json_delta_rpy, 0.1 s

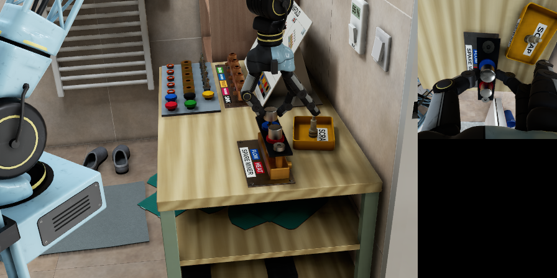R 707 -165 132, 1 0 -100, 64 -77 0, 26, tips 0 -25 175, 30 108 171, 0 24 177, -30 108 171. Camera -374 -780 724, 70 53 -47, 58 -82 -6

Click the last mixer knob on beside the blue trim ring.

{"arm": {"position": {"x": 0.1, "y": -0.1, "z": -3.1}, "grip": 0.08}}
